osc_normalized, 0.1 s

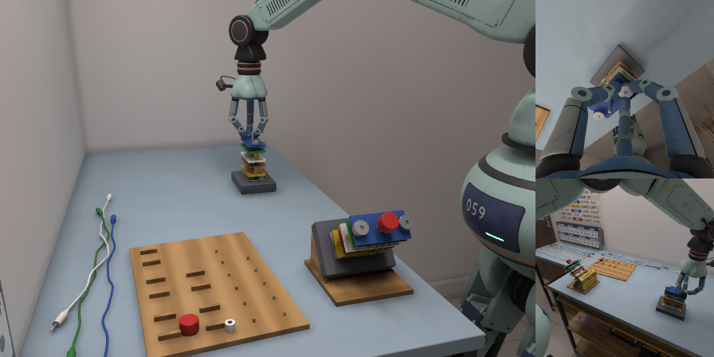R 425 -501 135, 1 0 -100, -98 -20 -1, 14, tips 0 -15 146, 15 7 146, -12 7 146. Base. Camera 708 654 405, -26 -91 -32, -96 28 0

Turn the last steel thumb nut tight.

[0.000, 0.000, 0.000, 0.000, 0.000, -0.153, 1.00, 0.000, 0.000, 0.000, 0.000, 0.000, 0.000, 0.000, 0.000, 0.000, 0.000, 0.000, 0.000]
